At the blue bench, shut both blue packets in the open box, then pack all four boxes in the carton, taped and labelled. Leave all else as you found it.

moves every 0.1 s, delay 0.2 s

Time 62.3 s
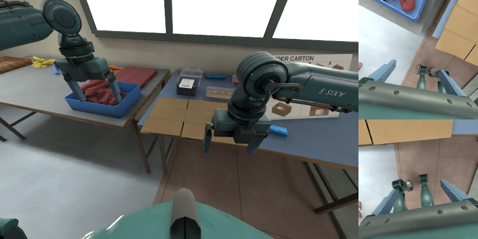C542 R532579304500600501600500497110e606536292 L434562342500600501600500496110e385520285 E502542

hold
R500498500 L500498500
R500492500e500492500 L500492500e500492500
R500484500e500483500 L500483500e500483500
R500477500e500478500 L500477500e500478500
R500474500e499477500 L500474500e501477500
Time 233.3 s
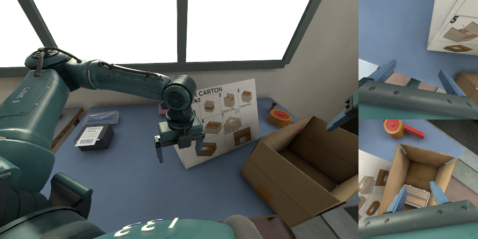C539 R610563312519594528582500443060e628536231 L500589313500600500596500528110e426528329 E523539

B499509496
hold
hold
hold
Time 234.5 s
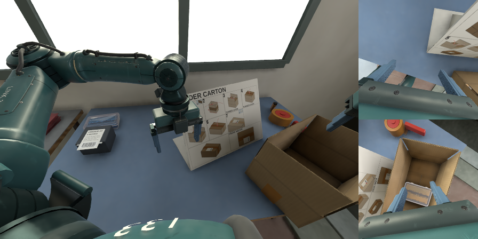C539 R610563312519594528582500443060e628536231 L498579316505600499595495531110e420526326 E523539

L486457539495484490500e480496488
L482469547494481491500e483501490
L476488552493477493500
L470504552493475497500
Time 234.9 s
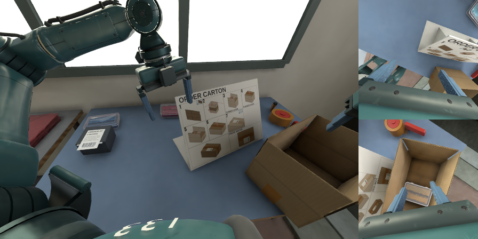C539 R610563312519594528582500443060e628536231 L493553330522597495585483550110e410523321 E523539

L463514549494476501500
L458518546495476503500
L453517542496477505500
L448515538497478507500e491503494
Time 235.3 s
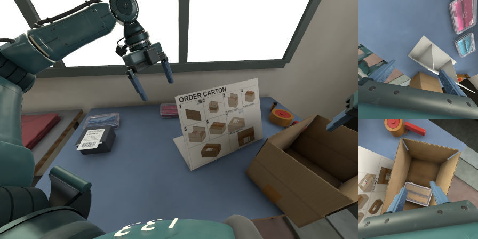C539 R610563312519594528582500443060e628536231 L480552353530595495561485578110e404526318 E523539

L445512533498480508500e492500494
L442510530498481508500
L442511527498482507500
L440514524499483508500
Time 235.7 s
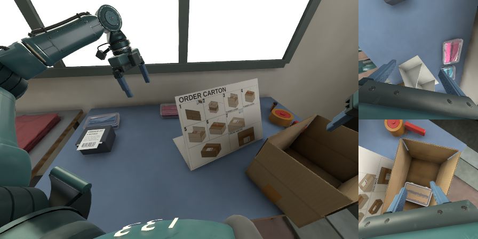C539 R610563312519594528582500443060e628536231 L458558370523597498533494594110e400529315 E523539

L440517520499485508500
L440520517499486507500
L442525515500487507500e494503496
L444531513500488506500
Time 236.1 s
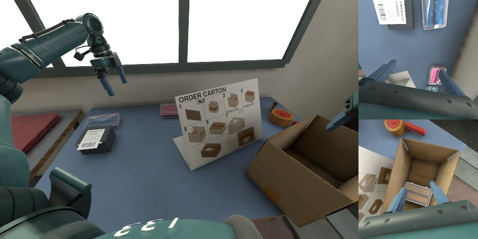C539 R610563312519594528582500443060e628536231 L432563380514599500508499600110e397531314 E523539

L446535511500490505500
L449540509500491505500
L453544507500491505500
L457545505499492504500
